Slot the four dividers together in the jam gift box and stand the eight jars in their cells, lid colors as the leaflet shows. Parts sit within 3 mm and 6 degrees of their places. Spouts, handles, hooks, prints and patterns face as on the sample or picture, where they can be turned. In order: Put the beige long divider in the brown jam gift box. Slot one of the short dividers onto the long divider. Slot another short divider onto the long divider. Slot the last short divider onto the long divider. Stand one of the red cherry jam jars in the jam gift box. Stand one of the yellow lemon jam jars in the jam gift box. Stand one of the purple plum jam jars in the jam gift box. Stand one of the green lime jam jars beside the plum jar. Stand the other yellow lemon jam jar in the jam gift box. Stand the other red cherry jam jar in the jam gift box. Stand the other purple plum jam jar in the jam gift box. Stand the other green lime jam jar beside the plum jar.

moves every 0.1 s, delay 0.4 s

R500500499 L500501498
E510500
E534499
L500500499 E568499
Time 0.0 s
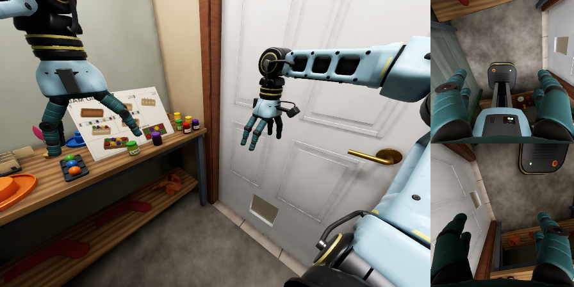C532 R539557356500600500417500444112t519434631i519566631m481566631r481434631e584508294 L442533315500600500583500556112t519566631i519434631m481434631r481566631e439509244 E466531

E600498
E621498
E626498
E613499
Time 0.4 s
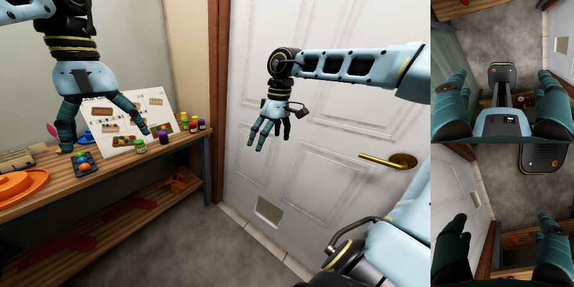C531 R554557351500600500411500454112t519434631i519566631m481566631r481434631e591508284 L452534321500600500589500546112t519566631i519434631m481434631r481566631e442509251 E473531

E584499
hold
hold
hold
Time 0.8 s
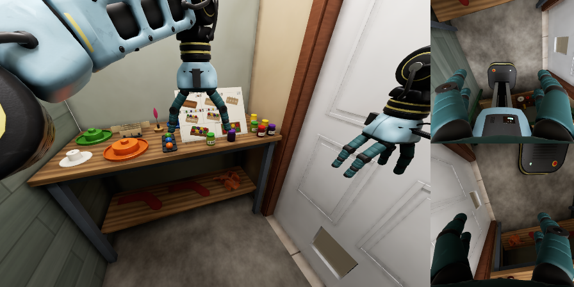C531 R602557315500600500400500497112t519434631i519566631m481566631r481434631e607509239 L498534333500600500600500503112t519566631i519434631m481434631r481566631e458509275 E499530

hold
hold
hold
hold
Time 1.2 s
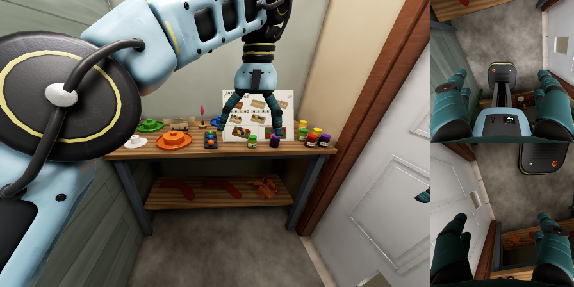C531 R620557291500600500402500520112t519434631i519566631m481566631r481434631e607509216 L522534331500600500598500481112t519566631i519434631m481434631r481566631e470510284 E512530

E506503
E527514
E557530
E584545
E595551
E585546
E556530
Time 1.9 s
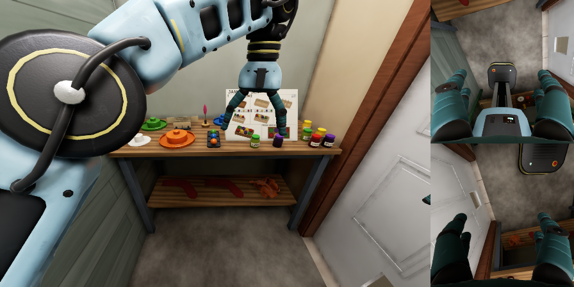C532 R623557284500600500403500525112t519434631i519566631m481566631r481434631e606508210 L528533330500600500597500475112t519566631i519434631m481434631r481566631e474509286 E515532

hold
hold
hold
hold
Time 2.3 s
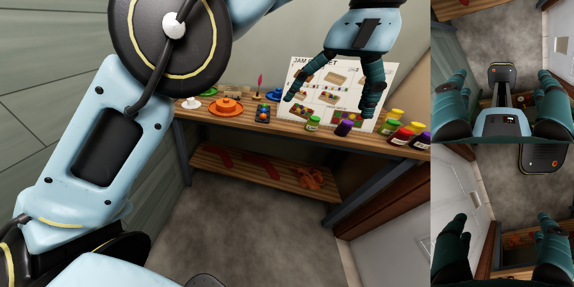C544 R635552237500600500419500559112t519434631i519566631m481566631r481434631e592504175 L563529315500600500581500441112t519566631i519434631m481434631r481566631e497505294 E536543

hold
hold
R486501501t500506500i500494500m500494500r500506500e501506491
R472501502t500512500i500488500m500488500r500512500e498507485
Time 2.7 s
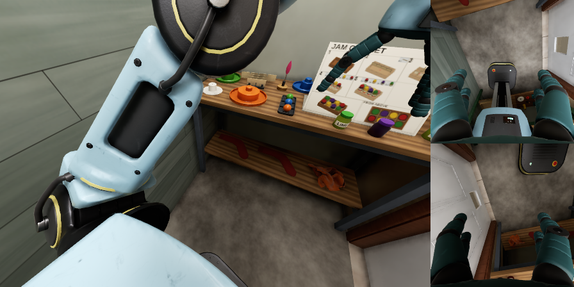C546 R635552229500600500423500564112t519434631i519566631m481566631r481434631e588503169 L569528312500600500577500436112t519566631i519434631m481434631r481566631e501504294 E540545

R454500503t500512500e496510479
R442500504t500511500i500489500m500489500r500511500e493509478
R434500505t500511500i500489500m500489500r500511500e489506480
R431500505t500511500i500489500m500489500r500511500
R430500505t500511500i500489500m500489500r500511500
R429500505t500511500i500490500m500490500r500510500e490501489
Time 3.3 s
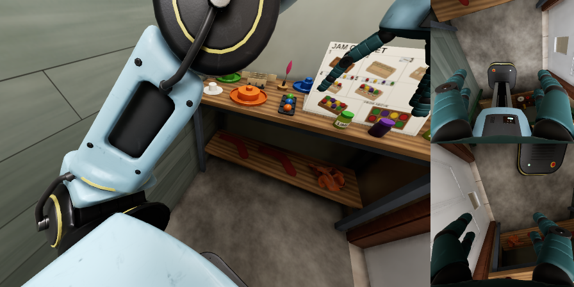C546 R626552230500600500423500564093t519446631i519555632m481555632r481445632e587506164 L569528312500600500577500436112t519566631i519434631m481434631r481566631e501504294 E540545

R430501505t500511500i500489500m500489500r500511500e493501492
R434501504t500505500i500489500m500489500r500511500e492498496
R444501503t500505499i500496499m500496499r500504499e495497499
R457501503i500495499m500495499r500505499e500499501
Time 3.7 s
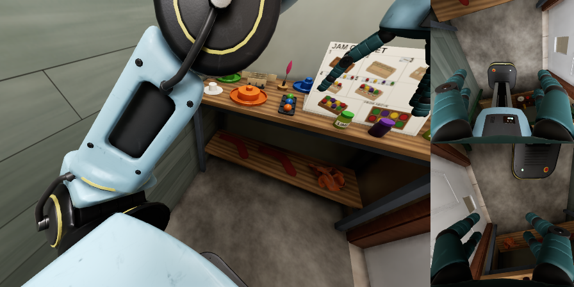C546 R604552232501600500423501564068t519459631i519543632m481543632r481457632e582505159 L569528312500600500577500436112t519566631i519434631m481434631r481566631e501504294 E540545

R473501501t500507498i500491498m500491498r500509498e504502501
Rt500501500i500499500m500499500r500501500
Rt500506500i500490499m500490499r500510499
Rt500498501i500502501m500502501r500498501
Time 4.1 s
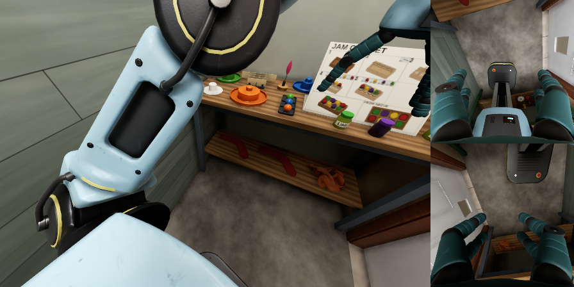C546 R584552233502600500423501564050t519468631i519534631m481534631r481466631e580505158 L569528312500600500577500436112t519566631i519434631m481434631r481566631e501504294 E540545

hold
hold
Rt500498500
hold
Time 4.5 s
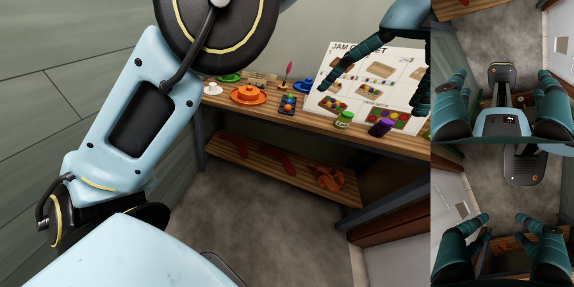C546 R579552234501600500423501564041t519471630i519529631m481529631r481471631e581505158 L569528312500600500577500436112t519566631i519434631m481434631r481566631e501504294 E540545

R498501500
hold
hold
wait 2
R499498500 L499499500
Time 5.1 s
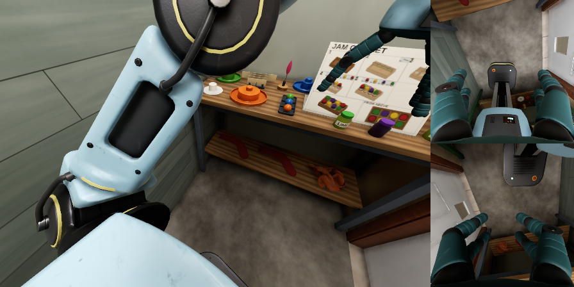C546 R579552234500600500423500564045t519469631i519530631m481530631r481470631e581506158 L569528312500600500577500436112t519566631i519434631m481434631r481566631e501504294 E540545

R499495500e500494500 L499495500e499494500
R499490500e500489500 L499490500e499488500
R499485500e501483500 L498485499e498481500
R498480499e500479500 L498480499e499478500
R499475499e500475500 L499475499e500476500
